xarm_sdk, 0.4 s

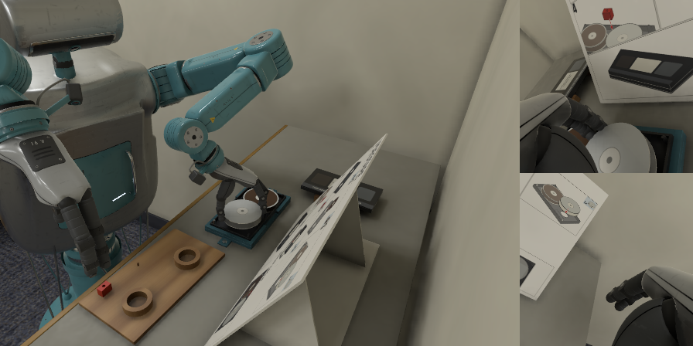R 543 -164 1082, 0 0 -100, 100 0 0, 96, tips 15 -12 123, 21 106 124, 4 106 125. L 464 193 893, 7 -1 -100, -40 -92 -2, 78, tips 15 -3 124, 21 -98 125, 4 -93 125. Base. Camera 955 -267 1416, -59 61 -53, 70 71 5
right.set_servo_cartesian([542.7, -164.3, 1082.4, -179.9, 0.0, 90.0])
right.set_gripper_position(850)
right.move_thumb(15.0, -12.0, 123.1)
right.move_index(21.2, 105.6, 124.3)
right.move_middle(4.0, 106.3, 125.3)
left.set_servo_cartesian([464.0, 193.4, 893.3, -179.0, -4.2, -23.4])
left.set_gripper_position(688)
left.move_thumb(15.0, -2.8, 124.2)
left.move_index(21.5, -97.6, 125.5)
left.move_middle(3.7, -93.4, 125.1)
base.move(0.0, 0.0, 0.0)

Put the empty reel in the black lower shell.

right.set_servo_cartesian([542.7, -164.4, 1082.4, -179.9, 0.0, 90.0])
left.set_servo_cartesian([463.7, 194.0, 883.7, -178.9, -4.7, -23.2])
left.set_gripper_position(560)
left.move_thumb(15.2, -13.1, 124.5)
left.move_index(21.1, -91.7, 126.4)
left.move_middle(3.8, -89.2, 125.1)
